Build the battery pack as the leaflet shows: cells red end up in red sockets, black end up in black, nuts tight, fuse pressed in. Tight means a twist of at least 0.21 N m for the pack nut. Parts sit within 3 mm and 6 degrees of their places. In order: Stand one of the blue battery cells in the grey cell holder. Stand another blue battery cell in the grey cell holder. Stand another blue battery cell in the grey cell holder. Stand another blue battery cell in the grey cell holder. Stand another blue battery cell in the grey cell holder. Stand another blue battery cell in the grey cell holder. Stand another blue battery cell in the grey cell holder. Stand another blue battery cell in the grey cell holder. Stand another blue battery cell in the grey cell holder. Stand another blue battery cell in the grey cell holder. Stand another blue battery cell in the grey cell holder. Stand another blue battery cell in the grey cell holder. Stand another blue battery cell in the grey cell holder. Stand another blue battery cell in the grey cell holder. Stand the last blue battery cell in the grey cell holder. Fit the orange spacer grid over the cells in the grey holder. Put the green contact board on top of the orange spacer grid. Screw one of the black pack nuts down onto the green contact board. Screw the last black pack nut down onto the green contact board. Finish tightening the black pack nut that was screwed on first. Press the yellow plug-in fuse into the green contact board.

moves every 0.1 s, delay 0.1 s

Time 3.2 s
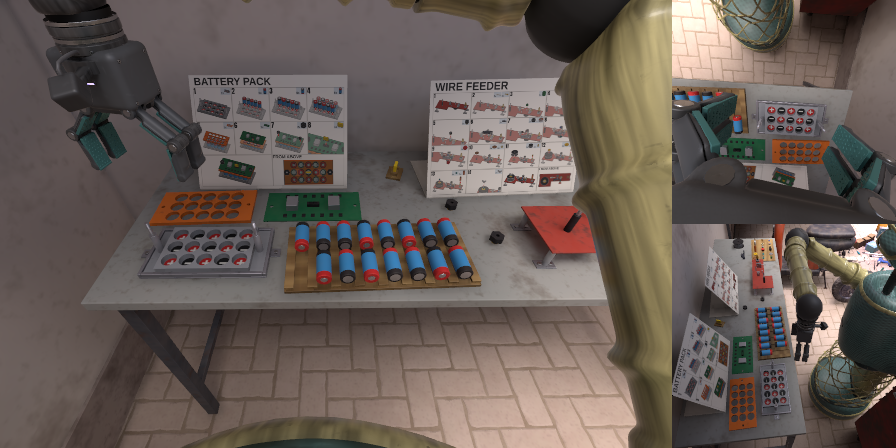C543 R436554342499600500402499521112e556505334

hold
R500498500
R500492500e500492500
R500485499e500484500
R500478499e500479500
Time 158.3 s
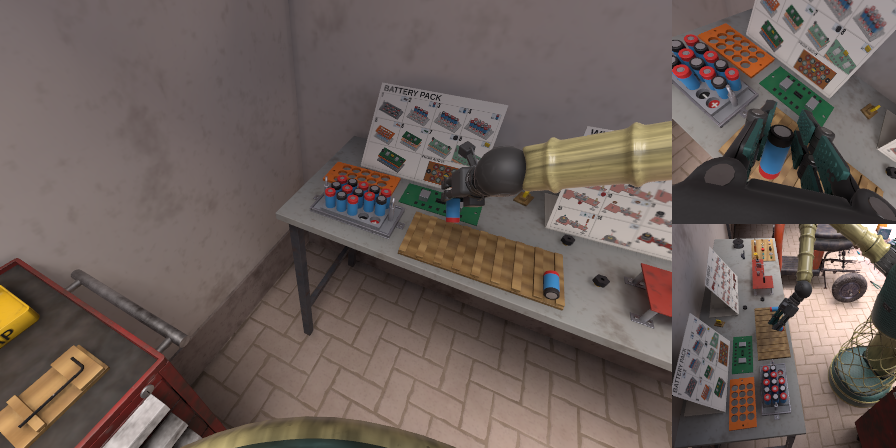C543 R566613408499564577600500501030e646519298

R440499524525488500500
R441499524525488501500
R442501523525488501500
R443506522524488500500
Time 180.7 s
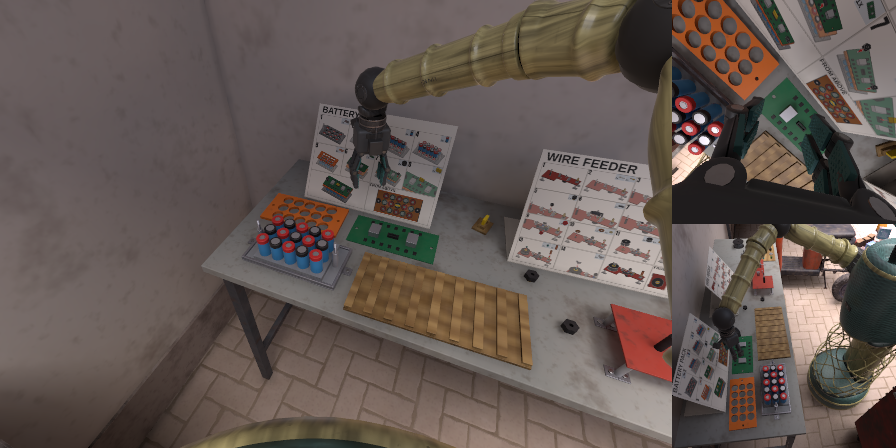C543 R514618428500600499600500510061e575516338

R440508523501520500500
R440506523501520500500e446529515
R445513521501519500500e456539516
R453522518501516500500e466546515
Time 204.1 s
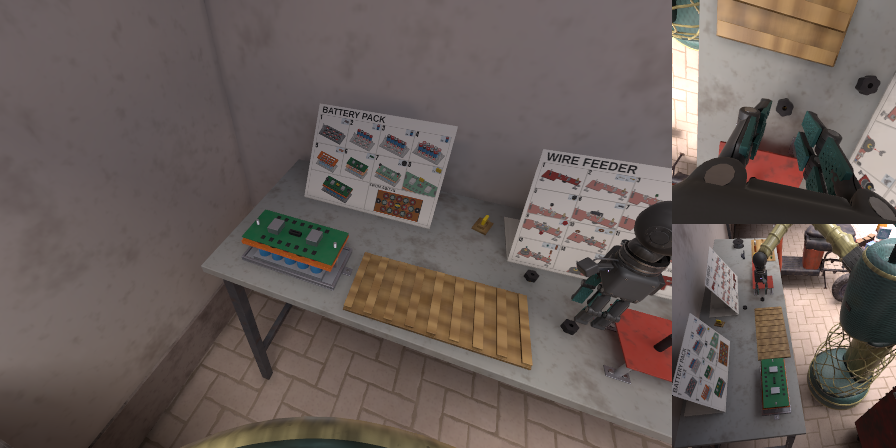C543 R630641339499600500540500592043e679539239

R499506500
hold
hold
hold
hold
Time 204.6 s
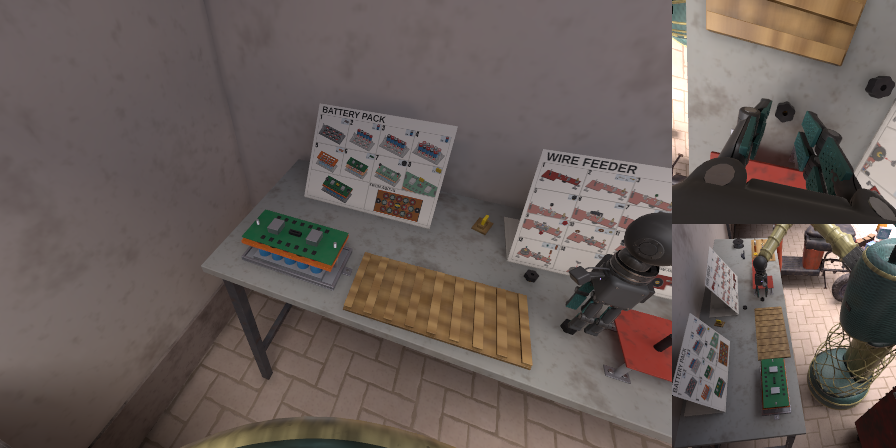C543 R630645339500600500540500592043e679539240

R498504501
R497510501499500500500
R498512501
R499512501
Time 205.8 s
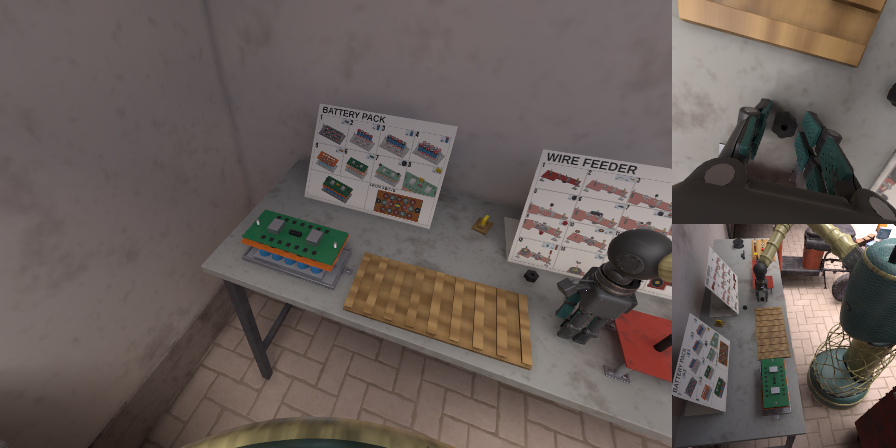C543 R630655340500600499540501592040e678541246

R499500500
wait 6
R499500500
hold
hold
R499492500
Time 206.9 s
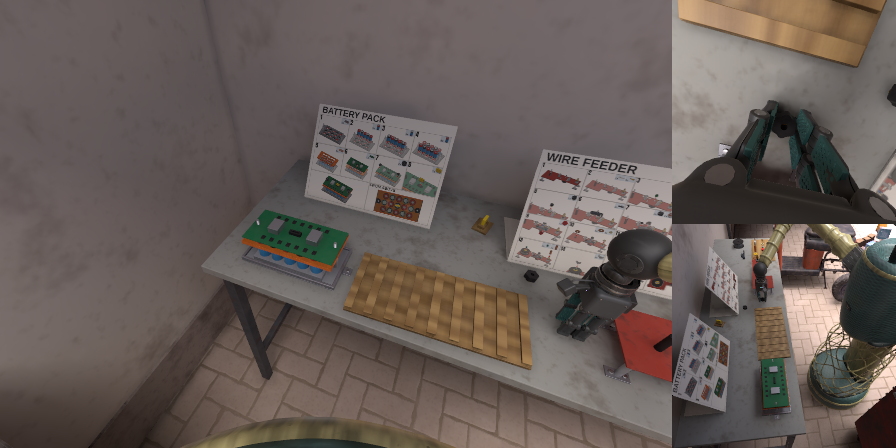C543 R630655340500600499540501592027e678541246

R499482500
R499465501
R497452501500499500500
R490443504500495499500
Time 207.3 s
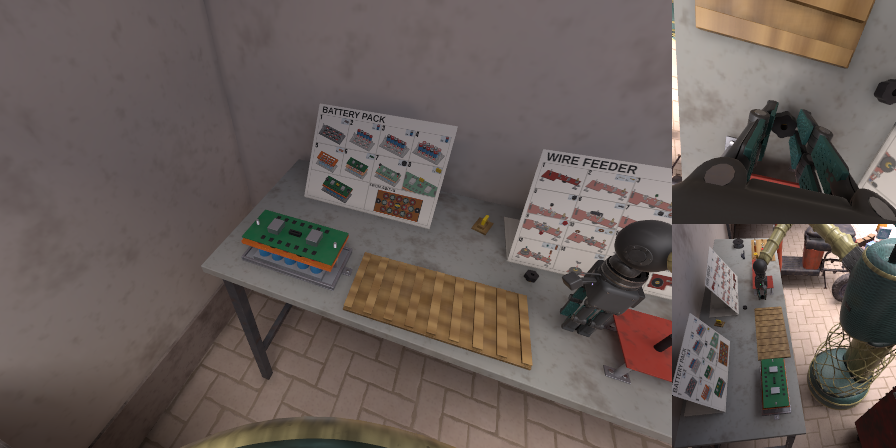C543 R629647340500600500540500592027e678540242

R480442507499489499500
R466450512499481500500
R455462516499475500500
R449478519499471500500
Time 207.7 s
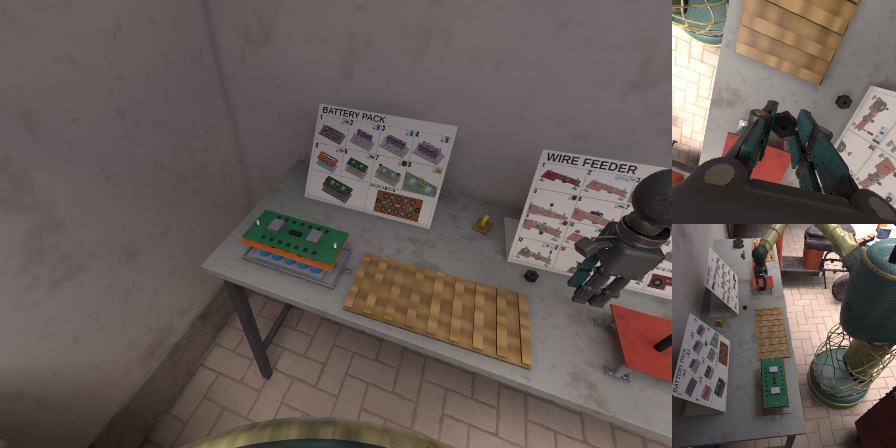C543 R619622344500600500520500598027e674527246

R446491520500469501500
R445498519500469501500
R444500519500469501500e478488547
R444500519500468501500
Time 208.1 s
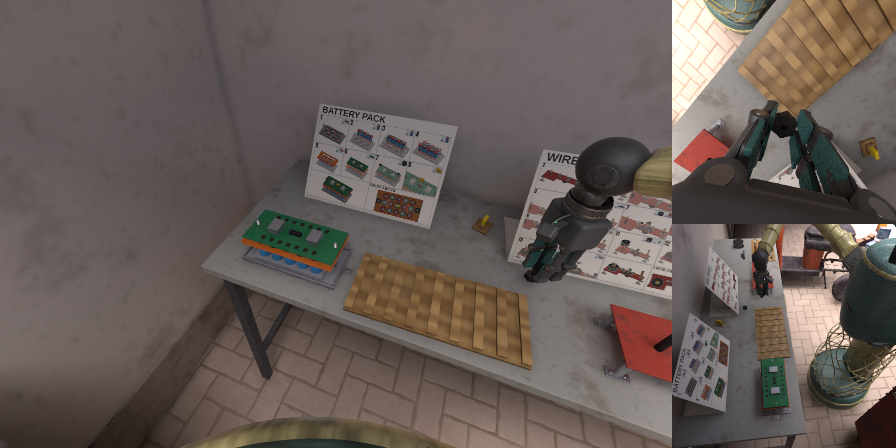C543 R599618351501600500480501598027e666519261

R444500519500468501500
R444500520500469501500
R444501520500469502500
R444501520500468502500
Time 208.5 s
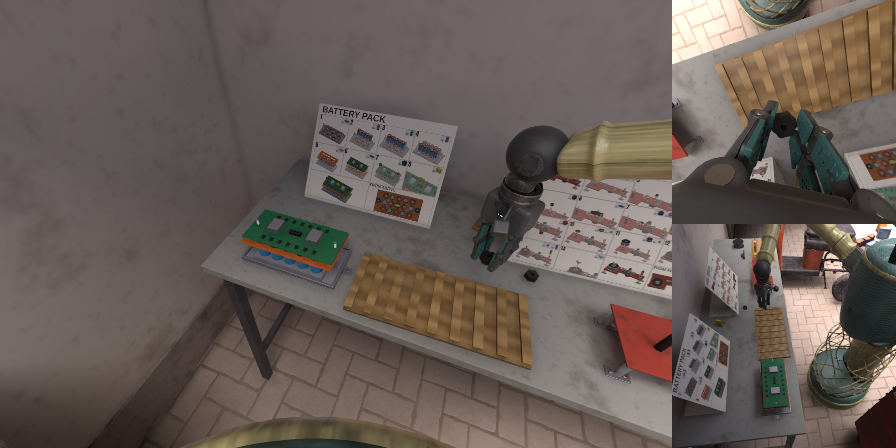C543 R572617360501600499433501575027e651514287

R445500519501468501500
R445500519501469501500
R444500519500469501500
R444501519500468501500
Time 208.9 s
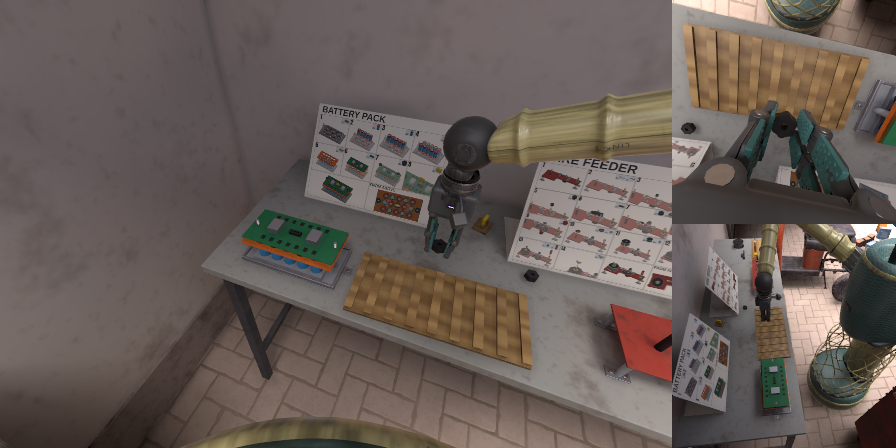C543 R549617369500600500407500536027e636515306

R445501519500468501500
R445501519501469500500
R444501519501469500500
R444502519500468501500
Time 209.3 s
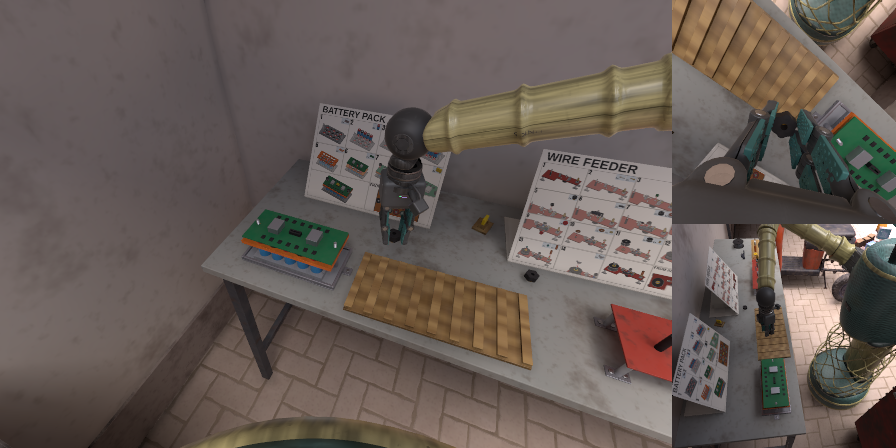C543 R528617376500600499400500495027e624517318

R445505519500469501500
R450516518501471501500
R455525515501475501500
R467522511501482500500
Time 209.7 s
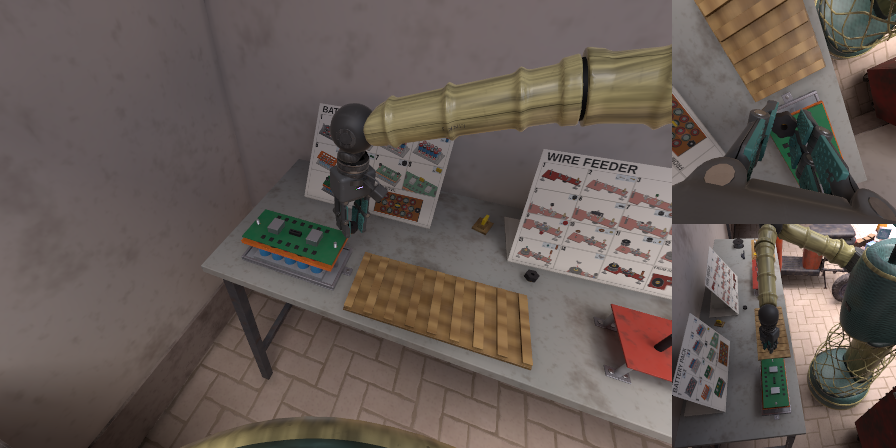C543 R503622385500600499415500447027e602528335

R480512507501488500500
R491504502
R497501500
hold
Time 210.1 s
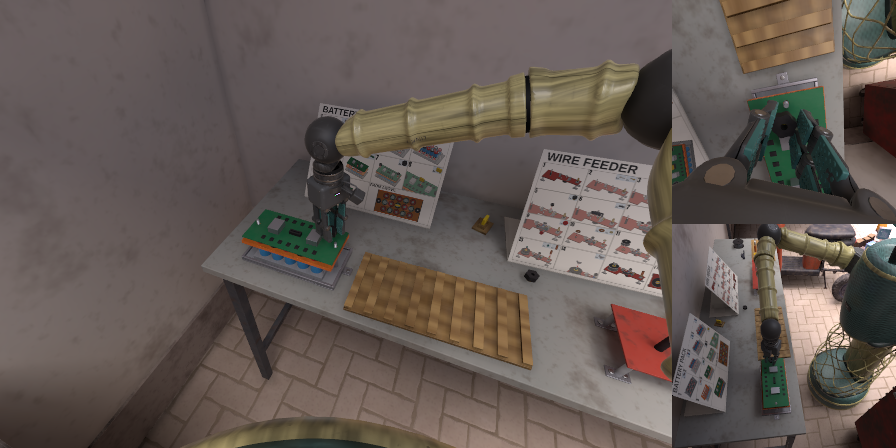C543 R495627387500600500424500436027e597530338

hold
hold
hold
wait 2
R503501498500494500500
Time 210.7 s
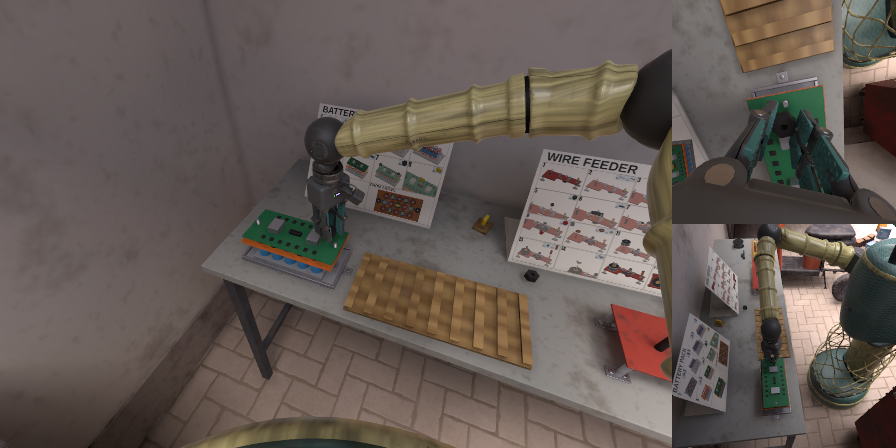C543 R495627387500600500423500436027e597531338

R506502496500489500500
R508504494500485500500
R508505493499483500500
R505504495499489500500
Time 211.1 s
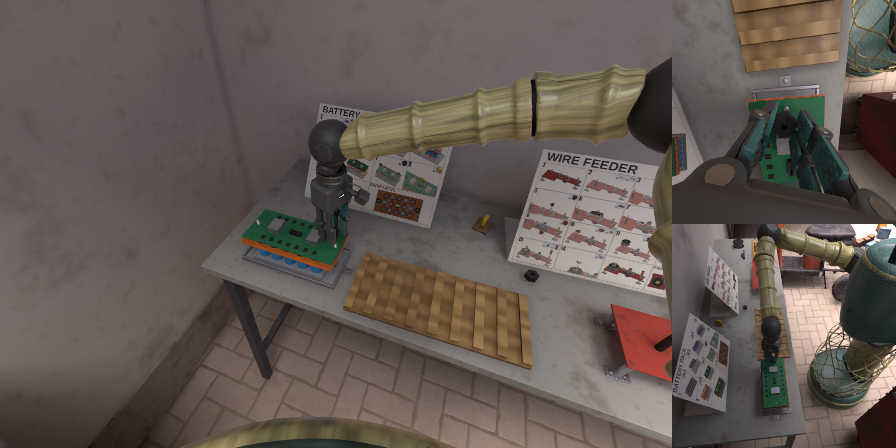C543 R497628386500600500434500425027e600532338

R502502499500496500500
R500503500
R500505500
R500505500
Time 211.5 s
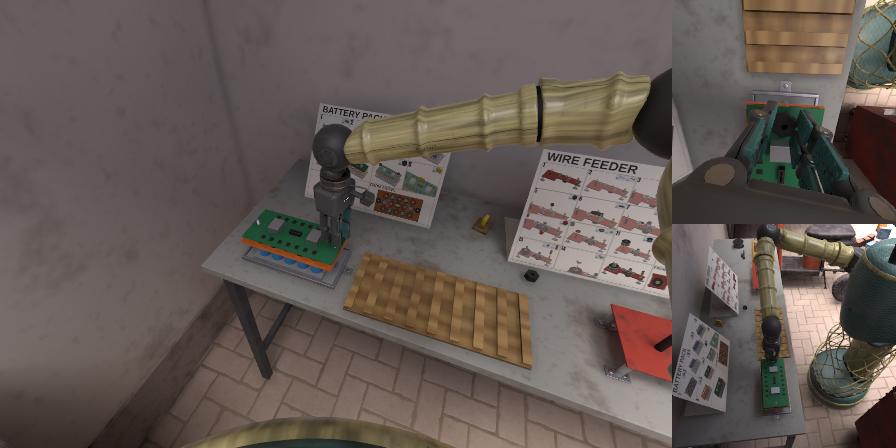C543 R499630385500600500442500419027e602534338

R500506500
R501507500
R501504500
hold
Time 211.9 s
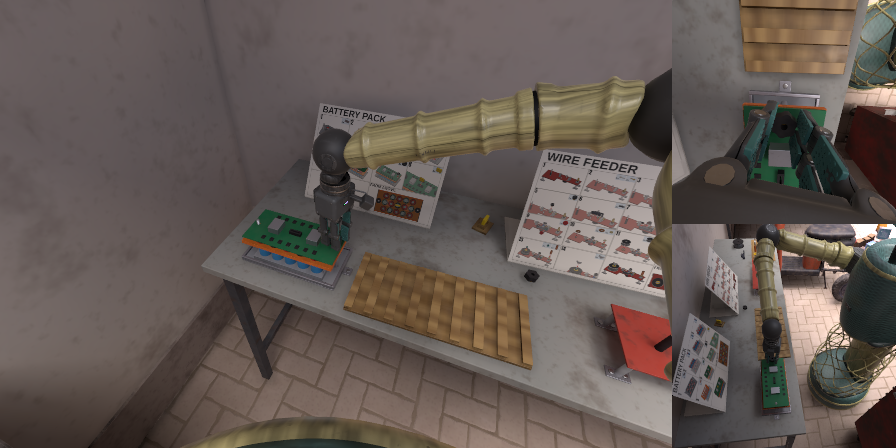C543 R499632385500600500442500419027e602535338

hold
R501502500500521500500e495491499
R500502500500543500500
R500502500500552499500
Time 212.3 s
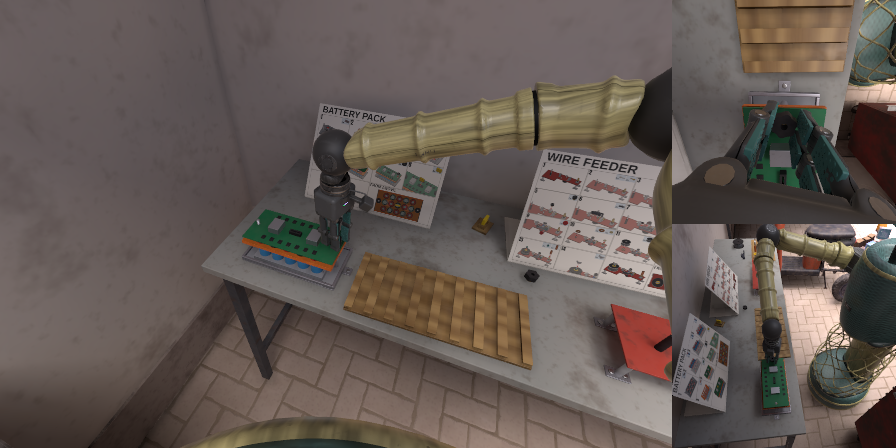C543 R498632385500600500426500433027e600532338

R500502500500552500500
R500502500500552500500
R499502500500553499500
R498502500500553500500e486481497
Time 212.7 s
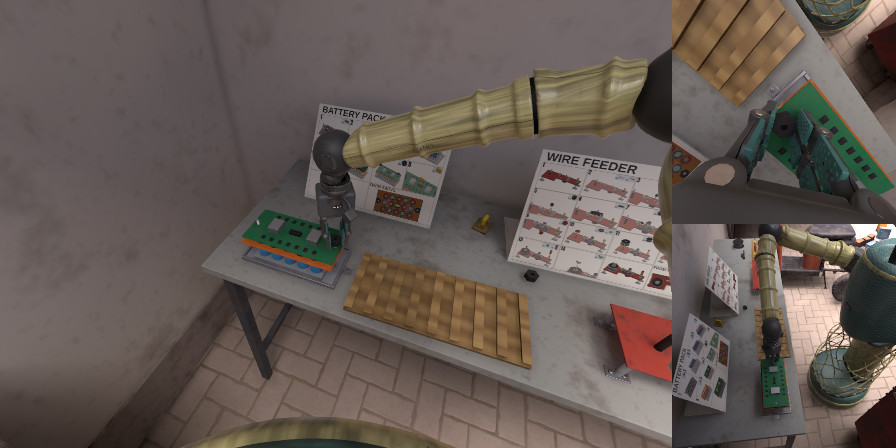C543 R498632385500600500400500495027e598527337

R498502500500554500500
R498502500500555499500
R498502501500555500500e482479496
R498502501500555500500
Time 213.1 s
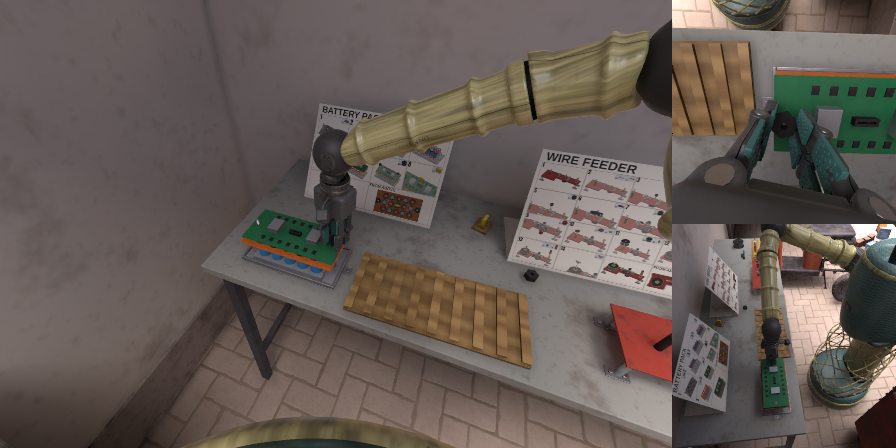C543 R498632385499600500435500576027e590516335

R498502502501555499500
R498502502501555499500e477477494
R498502502501555500500e474476493
R498502503501555500500
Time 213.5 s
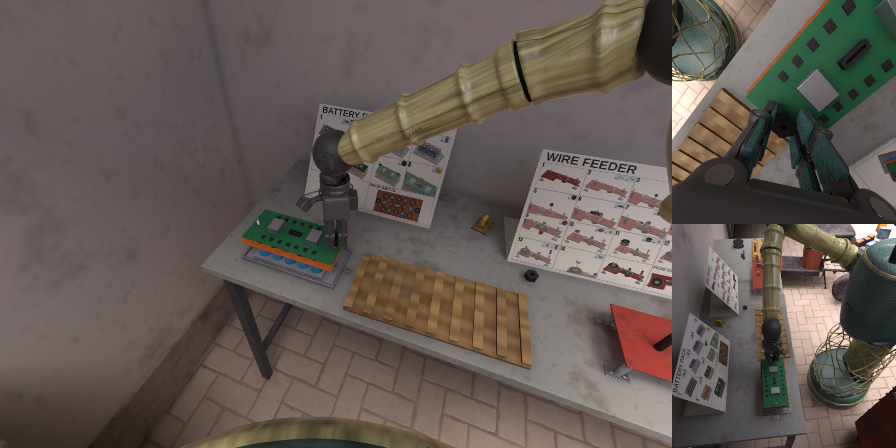C543 R498632385500600499511501599027e582507332

R499502503501555500500e470476491
R500501504501555500500
R500501504501556499500e465476489
R500501504501556499500e462477488
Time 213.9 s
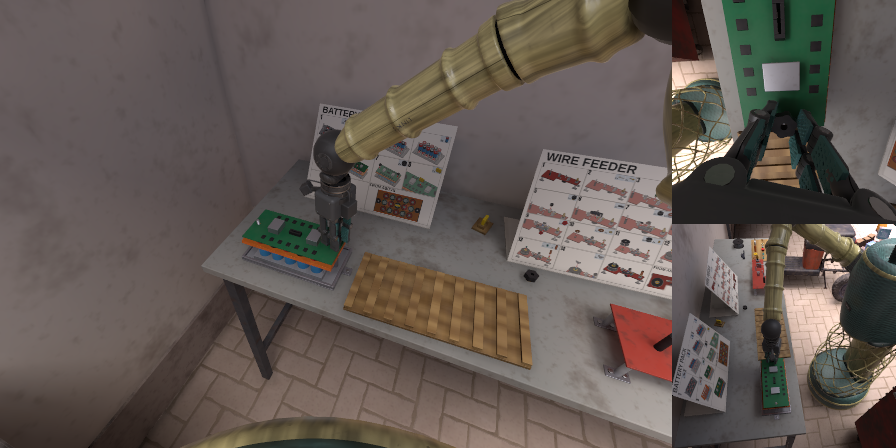C543 R498632385499600499574501568027e573499329

R500501504501555499500e460478488
R501501504501555499500e459480487
R502501503501555499500e457481486
R502501503501555498500
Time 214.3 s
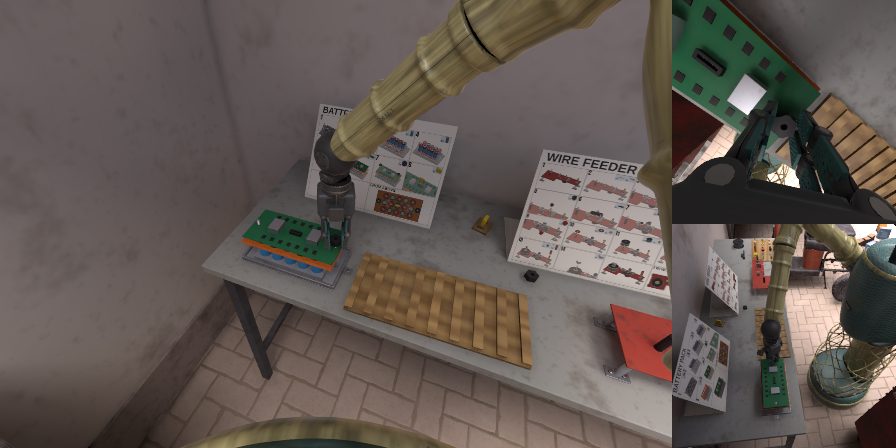C543 R498632385499600499598501481027e555489323

R502501503501555498500
R503500503501554498500
R503500503501554498500e465492488
R503500502501553498500e479496493
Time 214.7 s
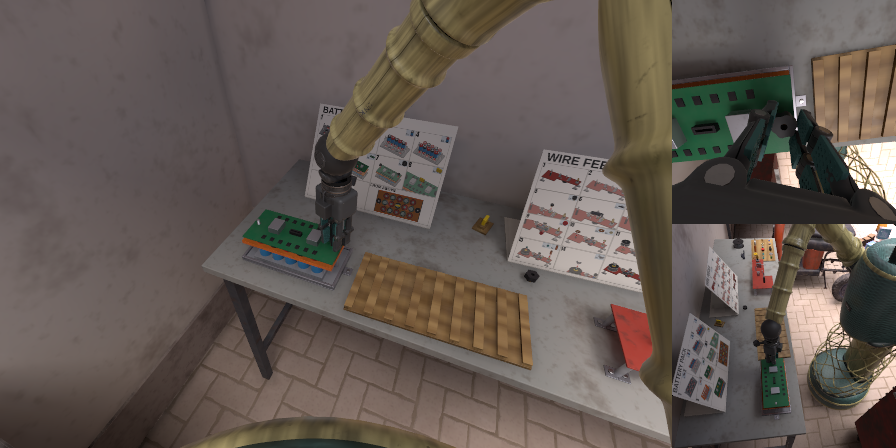C543 R498633385498600499562501422027e543485319

R503500502500552498500e490499497
R503500502500541499500e495500499
R503500502500520499500
R503500502500506499510
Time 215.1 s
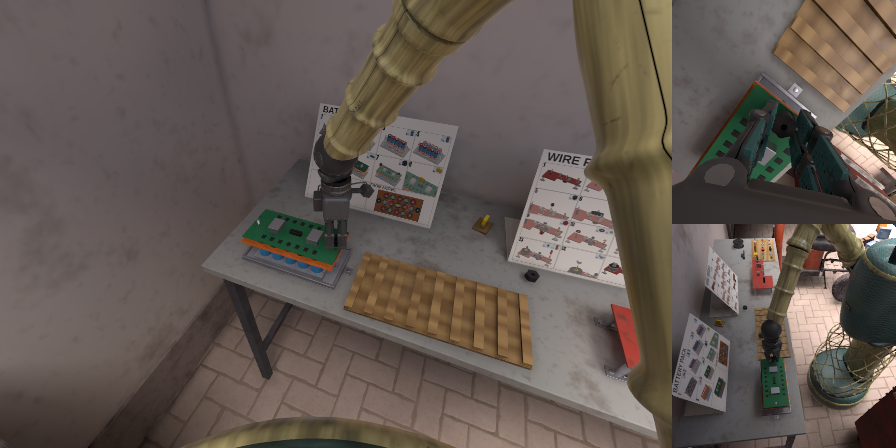C543 R498633385499600500495500400027e538484317

hold
hold
hold
R498500499e501500501
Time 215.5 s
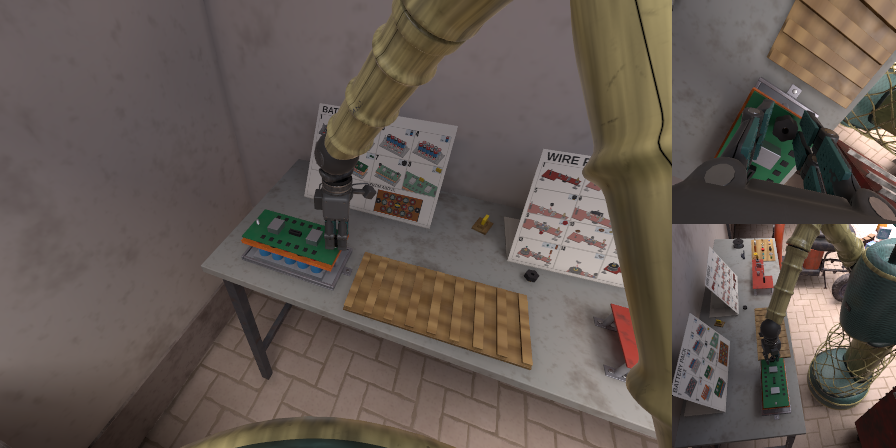C543 R499633385499600500490500400037e537484317

R499499499e505500502
R500499499500489500500e525505508
R500500499500469500500e556516518
R501500501500455500500e563522521
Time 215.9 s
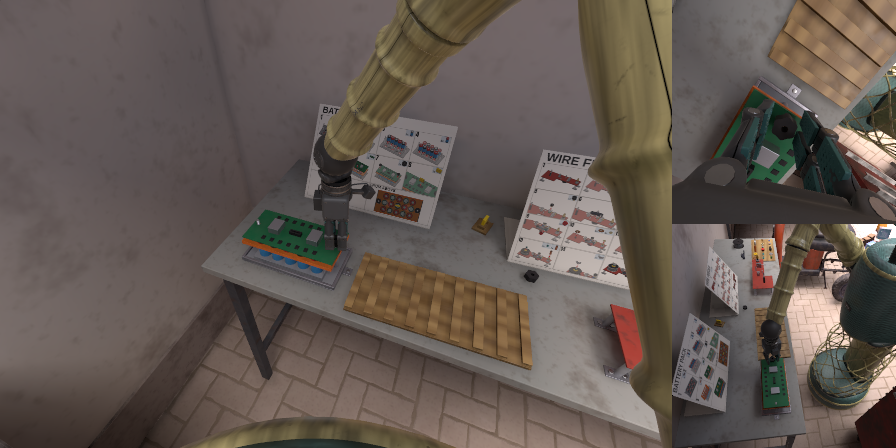C543 R499632385500600500503500400037e550487321

R501500502500450500500
R499500500500448500500
R499500499500447500500
R501500499499447500500
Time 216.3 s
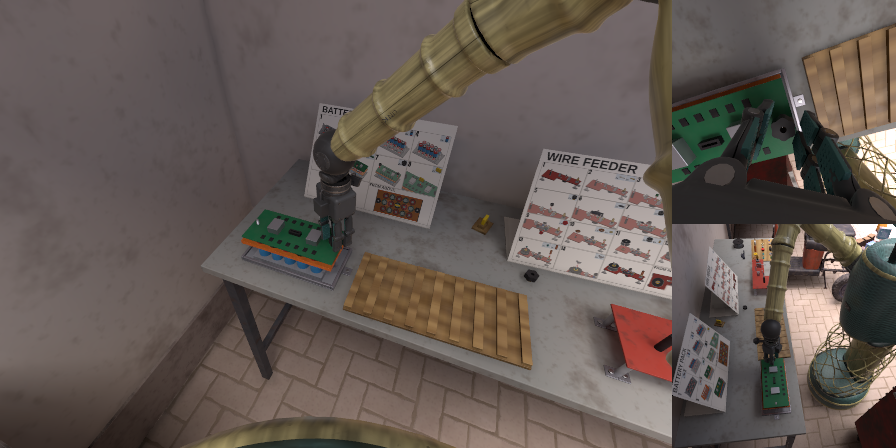C543 R499632385500600500572500431037e570496327

R501501500499448500500
R499501500500448500500e526522509
R498500499500447500500
R499500499499447500500
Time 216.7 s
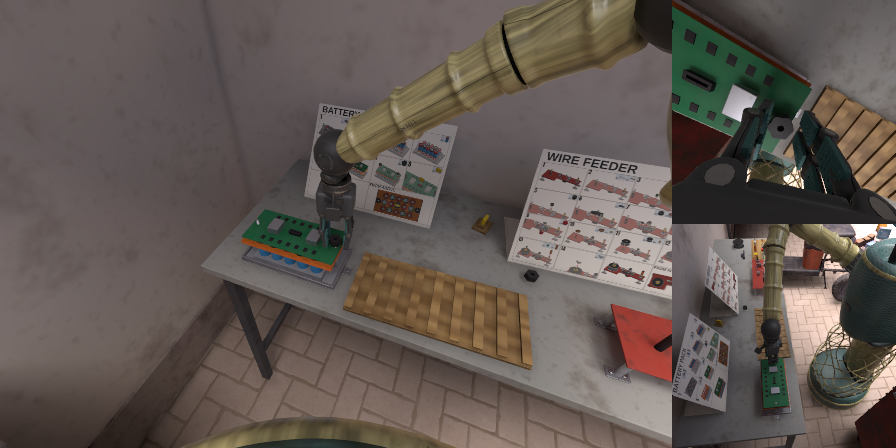C543 R499632385500600500600500493037e579503330

R501501500499447500500e521522507
R500501500500447500500
R498500499500447500500
R499500499499447500500
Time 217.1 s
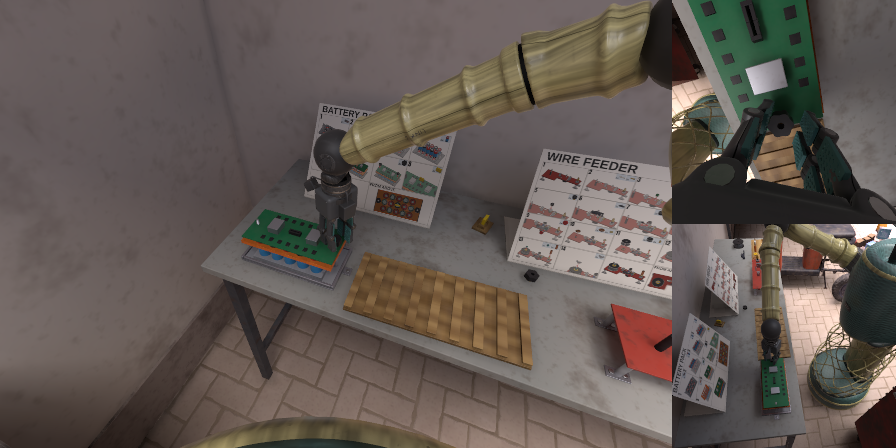C543 R499632385500600500567500574037e591515334

R500501500499447500500
R500501500499447500500
R499500500500447500500
R499499500500447500500
